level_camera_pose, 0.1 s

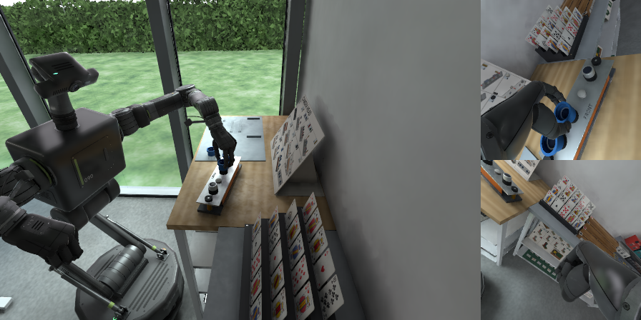R -401 487 351, 0 100 0, 100 0 0, 0, tips 21 44 80, 17 48 125, 6 43 74, -10 40 66, -22 39 59. L -84 549 821, -3 100 0, -66 -2 75, 38, tips 14 -19 124, 24 -72 126, 7 -73 126, -10 -43 56, -22 -42 51. Base. Camera 654, -1 55 83, 100 3 0
R400622338500600500600500500000t500500500i500500500m500500500r500500500l500500500 L479637455497600500434498575038t500500500i500500500m500500500r500500500l500500500 B500500500

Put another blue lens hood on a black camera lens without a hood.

L479638455497600500434498575024t502479495i498512497m500510497
